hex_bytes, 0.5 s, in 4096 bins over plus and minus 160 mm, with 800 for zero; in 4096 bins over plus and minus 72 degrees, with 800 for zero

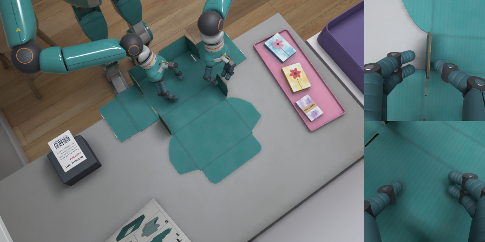R -5 1106 467, 59 77 -26, -30 -9 -95, 65, tips 0 -41 145, 12 41 146, -12 41 147. L 146 1066 483, 23 92 -31, -81 0 -59, 26, tips 0 22 145, 12 -21 147, -12 -21 147. Base. Camera 1948, 1 96 29, 100 -1 0

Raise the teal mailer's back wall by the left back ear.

800800800800800800622800800800800800800800800800800800800800800800EF080078780080087D7FD800871808800800800
